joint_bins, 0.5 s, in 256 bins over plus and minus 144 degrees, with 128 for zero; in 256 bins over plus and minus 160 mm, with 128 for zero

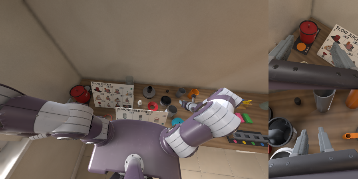R joints 47 34 61 74 -62 -34 -166, 427 -418 156, 64 4 -77, 6 -100 0, 28. L joints 98 3 28 135 101 54 16, 200 494 414, 75 40 -53, 47 -88 -1, 94. Torso joints 886. Base. Camera 11 6 948, 54 6 -84, 10 -99 0

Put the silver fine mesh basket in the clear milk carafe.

132 122 127 136 115 126 127 255 128 128 128 128 128 128 128 255 128 128 128 128
